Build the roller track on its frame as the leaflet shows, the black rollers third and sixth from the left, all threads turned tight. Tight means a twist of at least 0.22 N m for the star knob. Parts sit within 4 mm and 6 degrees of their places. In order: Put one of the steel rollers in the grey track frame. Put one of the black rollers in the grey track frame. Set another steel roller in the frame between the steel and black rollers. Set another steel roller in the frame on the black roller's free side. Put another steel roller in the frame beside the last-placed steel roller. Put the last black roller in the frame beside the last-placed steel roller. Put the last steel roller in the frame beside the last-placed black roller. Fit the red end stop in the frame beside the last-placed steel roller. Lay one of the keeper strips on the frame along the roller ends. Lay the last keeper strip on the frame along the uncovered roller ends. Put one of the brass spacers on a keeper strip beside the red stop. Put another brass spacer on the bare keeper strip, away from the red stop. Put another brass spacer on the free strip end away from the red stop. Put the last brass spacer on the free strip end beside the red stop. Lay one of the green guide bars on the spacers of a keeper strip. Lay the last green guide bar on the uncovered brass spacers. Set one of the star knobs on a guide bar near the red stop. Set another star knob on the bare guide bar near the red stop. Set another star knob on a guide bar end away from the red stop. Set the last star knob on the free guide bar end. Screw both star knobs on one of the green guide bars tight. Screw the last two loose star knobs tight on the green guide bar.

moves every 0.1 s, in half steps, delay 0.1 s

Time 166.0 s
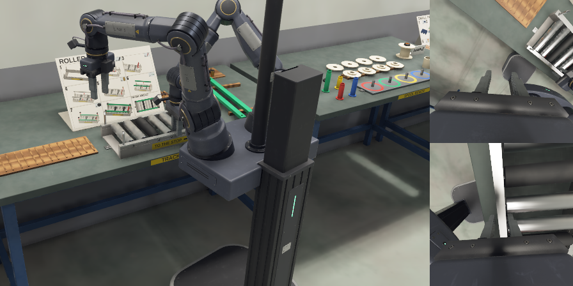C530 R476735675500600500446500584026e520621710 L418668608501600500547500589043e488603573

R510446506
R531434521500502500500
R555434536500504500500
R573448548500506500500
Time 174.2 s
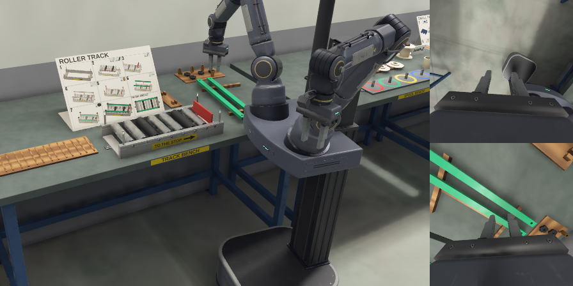C530 R511716804501600499410501544026e533606750 L577668547500600501432500574043e634603600

R485524606502526500500
R495532604500526502500
R503536604500526502500
R509538602502526500500
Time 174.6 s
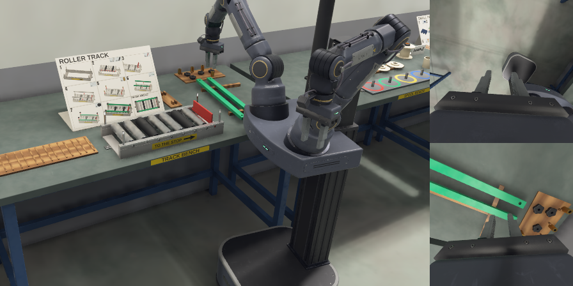C530 R509723827501600499420501560026e521621763 L577668547500600501432500574043e634603600

R509538600502526500500
R511540598502526500500
R511540596502526500500
R510534580502522502500
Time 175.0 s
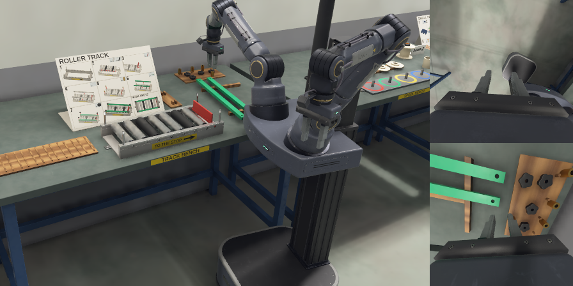C530 R511732849501600499434501575026e520641779 L577668547500600501432500574043e634603600

R508524558500516502500
R505510528
R502502506502502500500
hold
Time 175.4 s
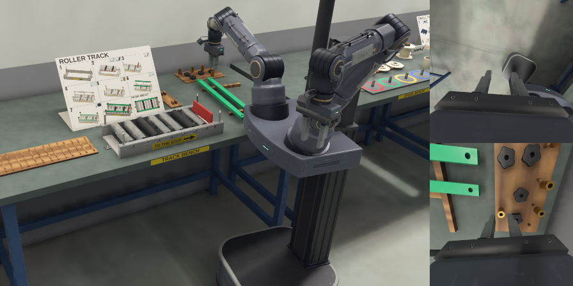C530 R512735857500600499439501579026e522650785 L577668547500600500432500574043e634603600

hold
hold
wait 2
R502496498
hold
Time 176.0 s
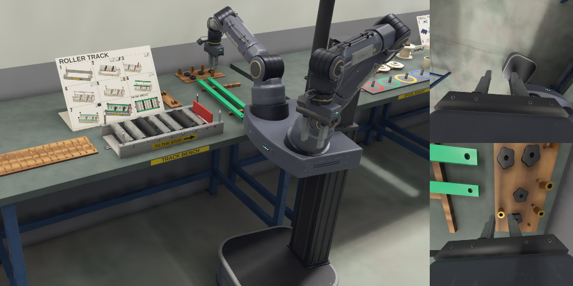C530 R512735857500600500439501579026e522650784 L577668547500600500432500574043e634603600

hold
hold
R500514498
R500528496
R500530496
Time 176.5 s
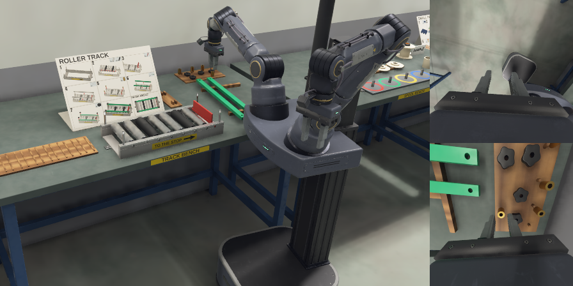C530 R512736857500600500439500579026e522650784 L577668547500600500432500574043e634603600

R500524500
R502514500
hold
hold
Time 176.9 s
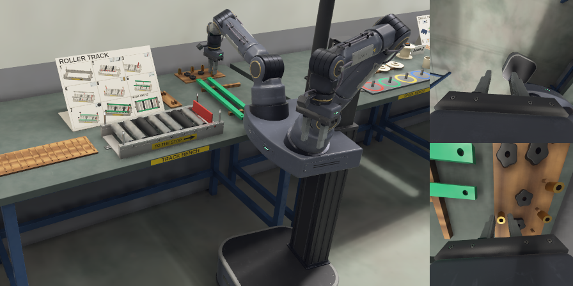C530 R512742857500600500439501579026e521653785 L577668547500600500432500574043e634603600

R500498498500500500474
hold
hold
hold
hold
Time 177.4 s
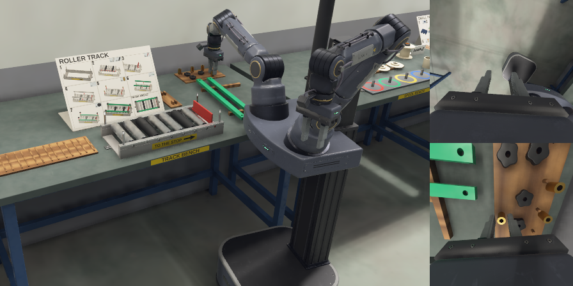C530 R512742857501600500439501579018e521653785 L577668547500600500432500574043e634603600

hold
hold
hold
R502468496500502500500
R500440488
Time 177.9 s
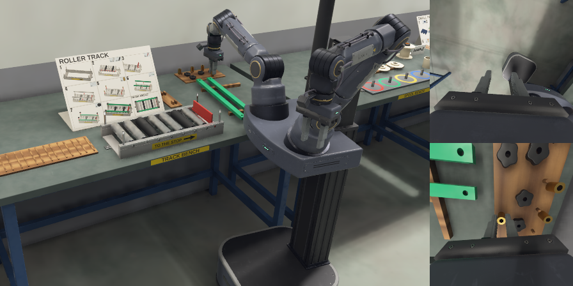C530 R512740857501600499440501580017e521652785 L577668547500600500432500574043e634603600

R501430460500506500500
R502436428500512500500e484410440
R501446406500514500500e484404428
R501460396500516500500e494410426
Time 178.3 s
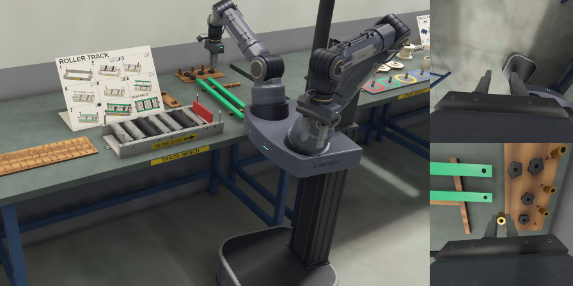C530 R512726843500600500446500584017e519633773 L577668547500600500432500574043e634603600

R501472394500516500500
R499478394498514500500
R499482390498512498500
R497484394498508498500
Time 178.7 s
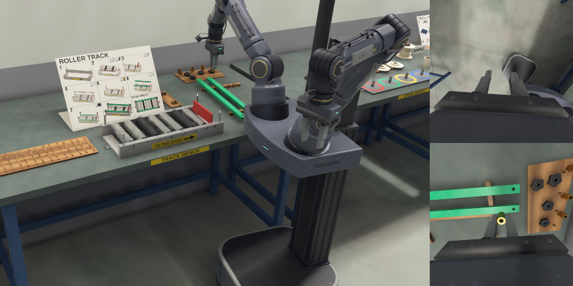C530 R512722820500600500455500589017e522617758 L577668547500600500432500574043e634603600

R495484392
R495484392
R493484392500498500500
R491486394500496500500
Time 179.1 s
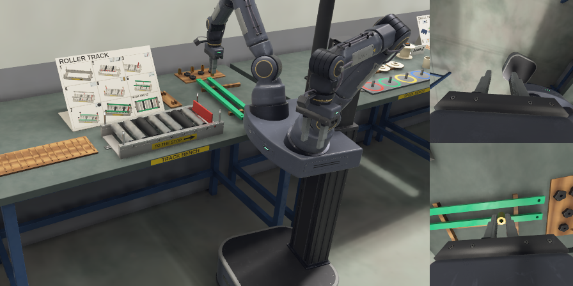C530 R510718796500600500456500590017e533604746 L577668547500600500432500574043e634603600

R489486394500494500500
R489488396498492500500
R487488394498490500500
R487488394500488500500
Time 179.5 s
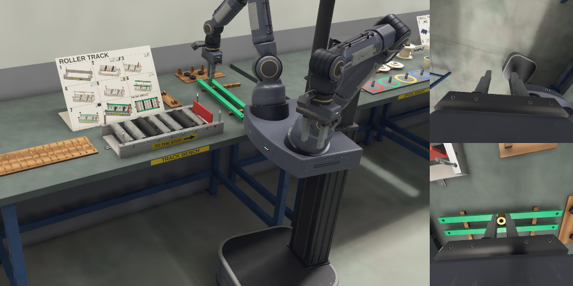C530 R507716773500600500451500587017e550598743 L577668547500600500432500574043e634603600

R489488394500488500500
R493488394498488500500
R495486392498490500500
R499486392498490500500
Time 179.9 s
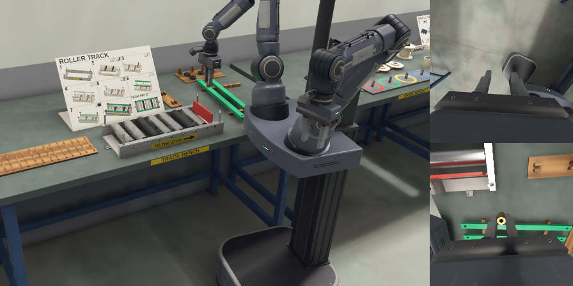C530 R506713749500600500443500582017e560598745 L577668547500600500432500574043e634603600

R503488396498492500500
R509488394500492498500
R519486397
R531484399498498500500
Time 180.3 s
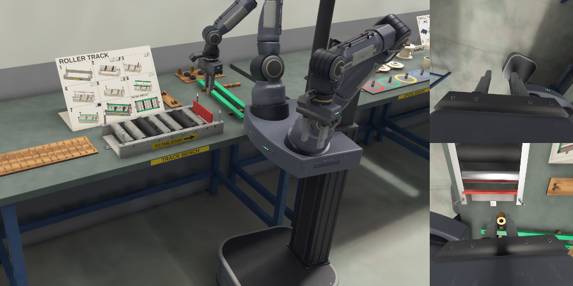C530 R508710726500600501438499578017e561599747 L577668547500600500432500574043e634603600

R541484401
R547484409498504500500
R542486425
R532490447
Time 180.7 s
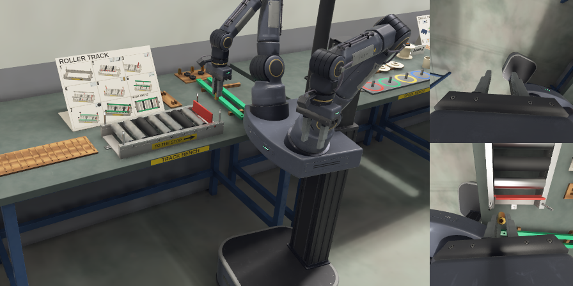C530 R517707706499600501439498579017e561600748 L577668546500600500432500574043e634603600

R517496470
R506500492498502498500
R502500500
hold
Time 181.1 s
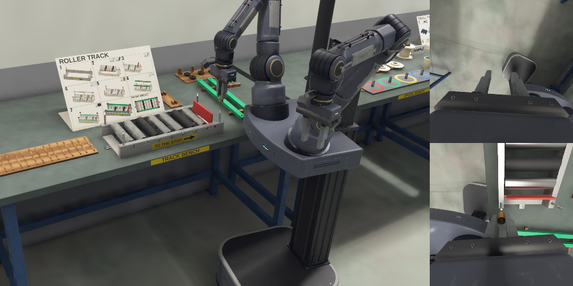C530 R519707703500600500440500580017e560599748 L577668546500600500432500574043e634603600

hold
hold
R500500502
hold
R500500502
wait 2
R500520500
R500540500
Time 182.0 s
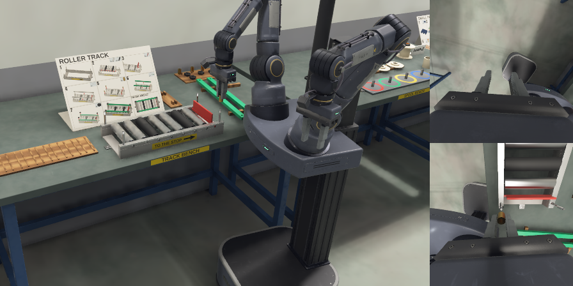C530 R519707703500600500440500580017e558599747 L577668547500600500432500574043e634603600

R500540502
R500532502
R502524502
R502520500
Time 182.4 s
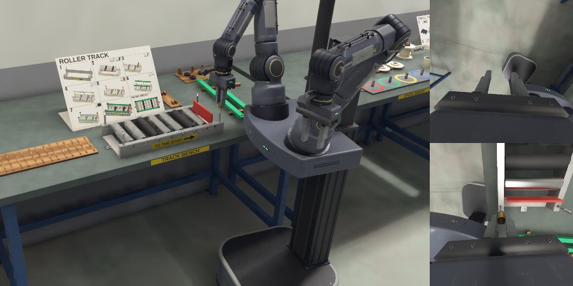C530 R519715703500600500440500580017e552598743 L577668546500600500432500574043e634603600

hold
hold
hold
hold
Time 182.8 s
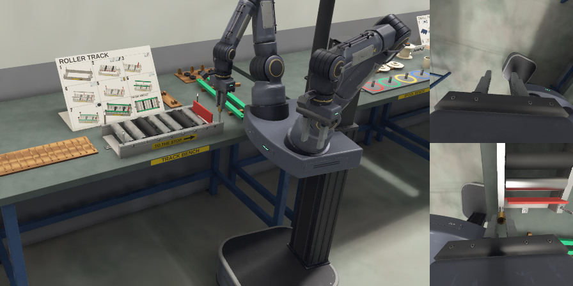C530 R519718703500600500440500580017e549598741 L577668546500600500432500574043e634603600

R500530502
R500556502
R500554500
R500538500e455506459
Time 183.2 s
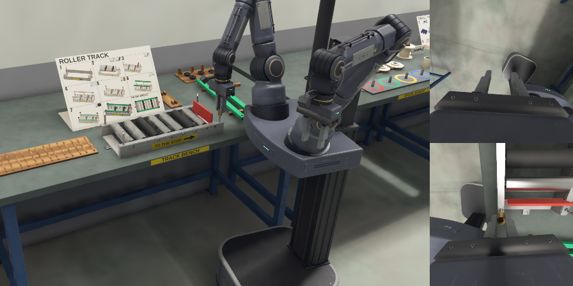C530 R519725703500600500440500580017e538599734 L577668546500600500432500574043e634603600

R502522502e473504471
R502512502e482502483
R500504500e492502494
Re498502498
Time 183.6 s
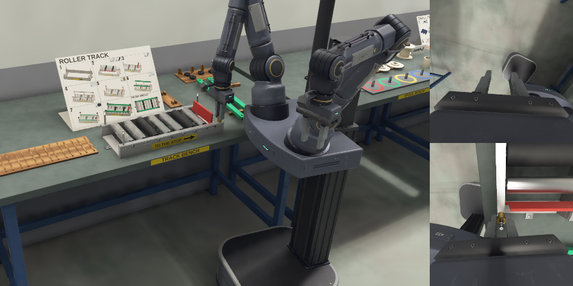C530 R519730703500600500440500580017e534599729 L577668546500600500432500574043e634603600

hold
hold
R500500502500500500511
hold
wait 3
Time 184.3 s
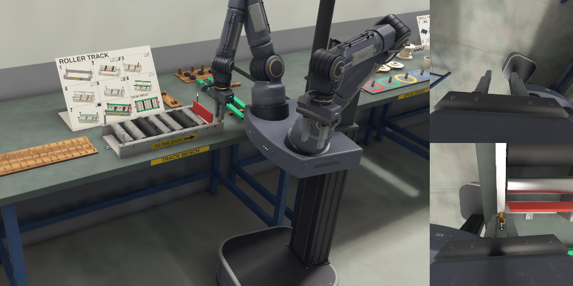C530 R519730703500600500440500580018e534600730 L577668546500600501432500574043e634603600

R502500502
R502486502
R500458502
R496438504
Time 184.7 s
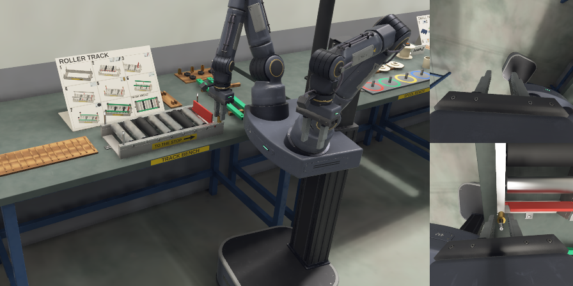C530 R518728703500600500440500580028e539599734 L577668546500600501432500574043e634603600

R490428512498504500500
R471434529498514502500
R447452550498524502500
R430468566498530504500
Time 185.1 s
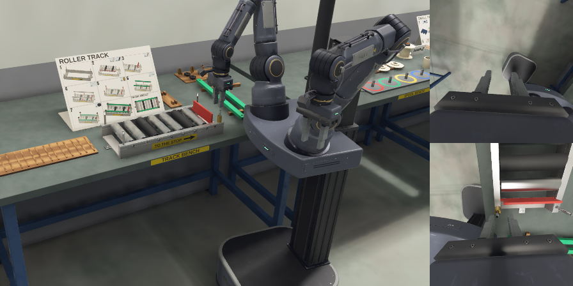C530 R514713707499600499445500584028e555598745 L577668547500600501432500574043e634603600

R422480572498532504500
R422488574500532504500
R422494578500534506500
R428496582500534506500
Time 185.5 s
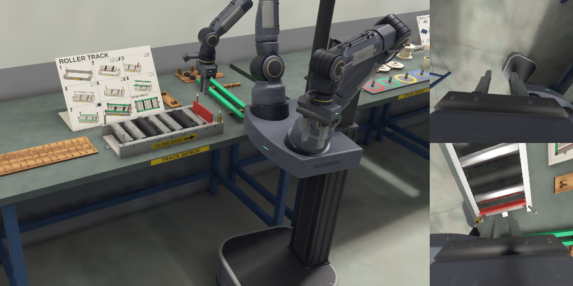C530 R499710721496600498464501593028e554598744 L577668547500600501432500574043e634603600

R435500586500534506500
R443504594500536508500
R455506599500534508500
R467510603502534508500
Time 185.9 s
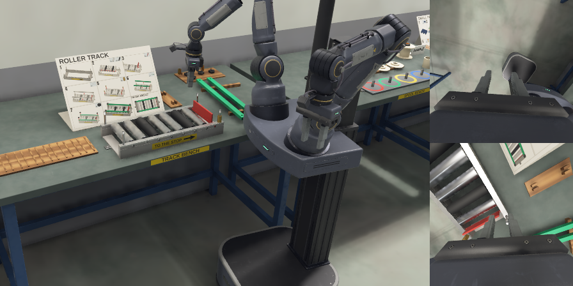C530 R483710742491600499493501600028e545599741 L577668547500600501432500574043e634603600

R479514603502532508500
R491516606502532508500
R501518606502530508500
R505520608502528506500
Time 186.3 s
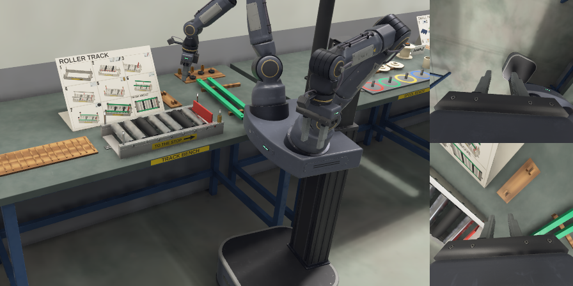C530 R479713765485599502518500598028e538601742 L577668547500600501432500574043e634603600

R505522604502526506500
R503522604504526506500
R501522604504526506500
R499522608504524506500
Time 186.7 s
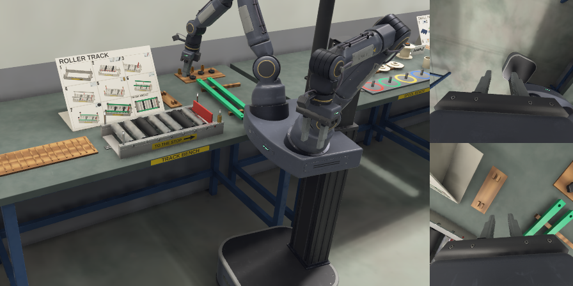C530 R479718789482598507538500593028e529607747 L577668547500600501432500574043e634603600

R495524606504522506500
R491524606502522506500
R489522604502520504500
R485522604504518504500
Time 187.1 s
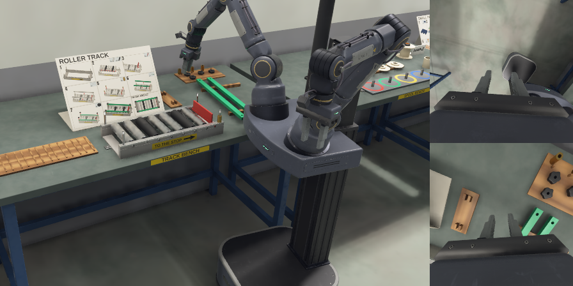C530 R478723809480597511551501586028e522614754 L577668547500600501432500574043e634603600

R483524604504518504500
R481524601504518504500
R479524601504518504500
R479524601504516504500
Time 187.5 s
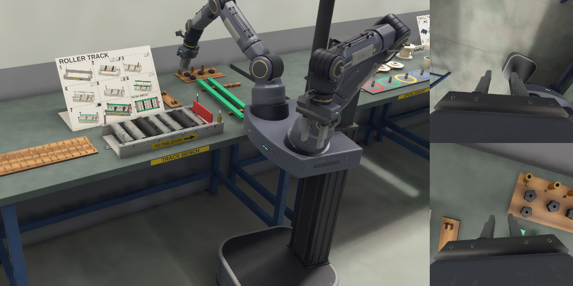C530 R474729835480597516564500577028e513633767 L577668547500600501432500574043e634603600

R481524603506516504500
R483520592506516504500
R486516572504512504500
R491508544502508504500
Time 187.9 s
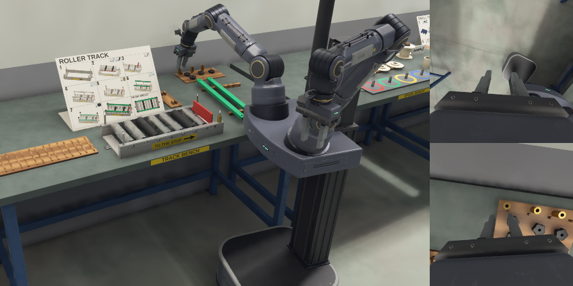C530 R469734856480596521573500569028e512652778 L577668547500600500432500574043e634603600

R496502516
hold
R500496498502500500500
hold
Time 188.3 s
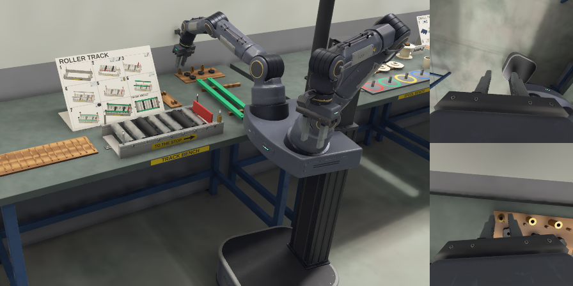C530 R468735860479595522574501567028e512655779 L577668547500600500432500574043e634603600

R502504498
R502516496
R502524494
R502526496
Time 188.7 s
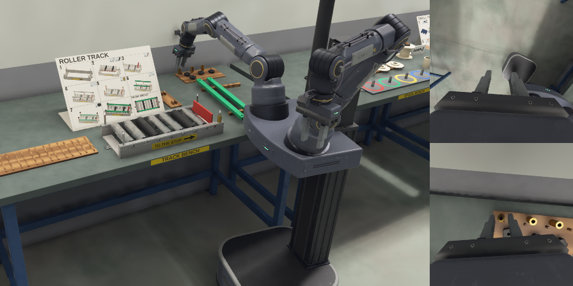C530 R468738859479595523574500567028e512656779 L577668547500600500432500574043e634603600

R502520498
R502510500
hold
hold
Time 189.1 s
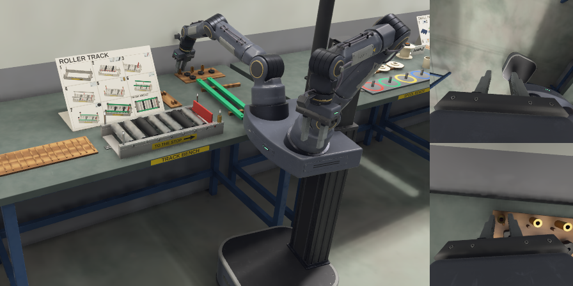C530 R468742859479595523574500567028e511657780 L577668547500600500432500574043e634603600

R502496498500500500472
hold
hold
hold
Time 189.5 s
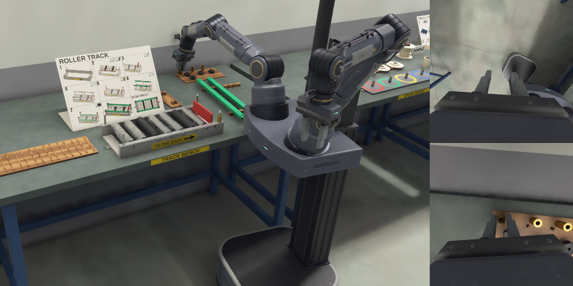C530 R469742859479595523574500567017e511657780 L577668547500600500432500574043e634603600

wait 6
R502498498
hold
R502496498
hold
hold
R502470494
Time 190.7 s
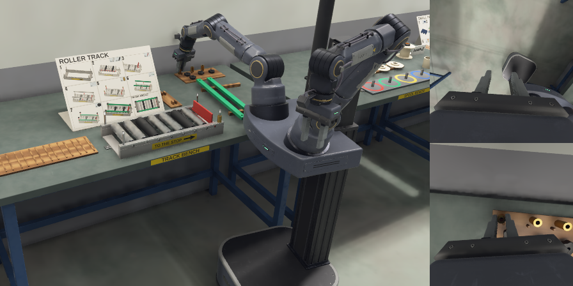C530 R469741859479595523574500567017e511657780 L577668547500600500432500574043e634603600

R500440486e497456480
R499426456e491424458
R500432426500498500500
R499438406
